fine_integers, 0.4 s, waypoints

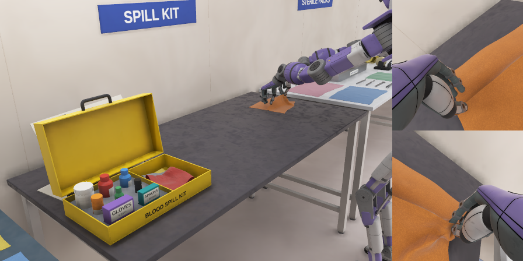R 684 -111 49, 2 0 -100, 100 5 2, 0, tips 16 46 121, 25 57 125, 6 50 122, -10 43 56. L 673 82 45, 2 0 -100, -100 -4 -2, 18, tips 16 -31 125, 25 -65 126, 6 -65 126, -10 -40 65. Base. Camera -469 1860 649, 66 -67 -35, -72 -69 -4
68411,-11092,4936,21562,22690,272,0,1619,4643,12141,2505,5688,12520,599,5042,12217,-998,4346,5627,67338,8190,4531,-22569,21628,-166,1846,1593,-3126,12465,2469,-6457,12614,608,-6489,12594,-1001,-3978,6464,0,0,0

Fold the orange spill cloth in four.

68390,-11089,4878,21566,22691,267,0,1809,6660,11088,2108,4223,11919,540,4371,11819,-996,4350,5619,67240,7767,3794,-22666,21527,-165,3781,1465,-2043,12510,2369,-7357,12514,613,-7356,12568,-1004,-3973,6620,2,16,0
